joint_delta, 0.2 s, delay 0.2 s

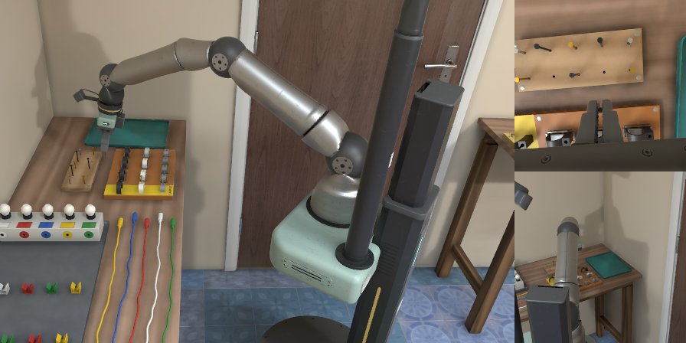R joints -7 57 3 60 3 54 -30, 741 129 77, 14 11 -98, 60 -80 -1, 5. Torso joints 458. Base. Camera -283 1067 866, 40 -75 -53, -85 -52 8

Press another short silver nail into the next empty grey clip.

R537369501748528395446495 B500500500
